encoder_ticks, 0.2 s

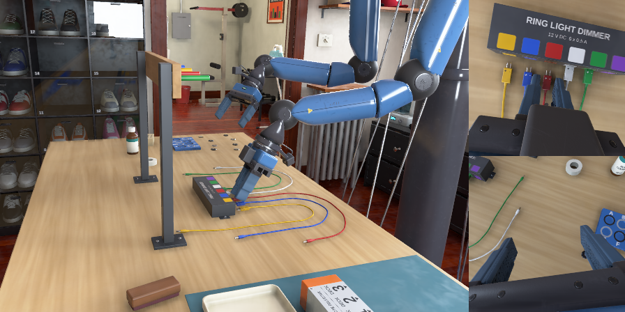R joints 27 -12 108 33 -69 116, 466 -285 130, 61 26 -75, 50 -86 11, 94. L joints -21 8 71 -13 -53 27, 554 80 19, 48 1 -87, 1 -100 0, 21. Torso joints 761. Base. Camera 877 984 407, -31 -91 -29, -95 31 3
2355,1908,3276,2422,1261,3368,94,1813,2136,2861,1899,1449,2354,21,761,0,0,2048

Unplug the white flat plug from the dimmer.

2354,1909,3276,2422,1261,3369,94,1813,2134,2886,1903,1427,2348,21,761,0,0,2048
